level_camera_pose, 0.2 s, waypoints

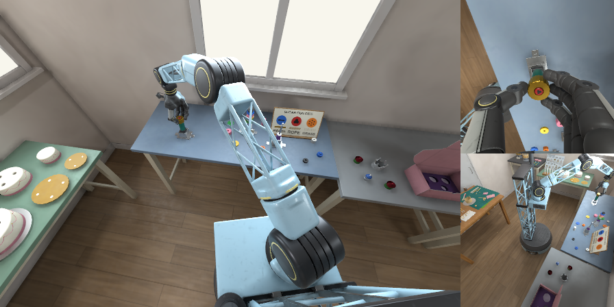R -309 729 792, 0 100 0, 37 0 93, 38, tips 0 -29 176, 30 19 176, 0 33 179, -30 19 176. Base. Camera 1686, 0 81 59, 100 0 0
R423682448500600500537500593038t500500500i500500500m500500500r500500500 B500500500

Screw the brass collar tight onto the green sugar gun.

R422682448500600500571500571023t500512496m500482495 B500500501
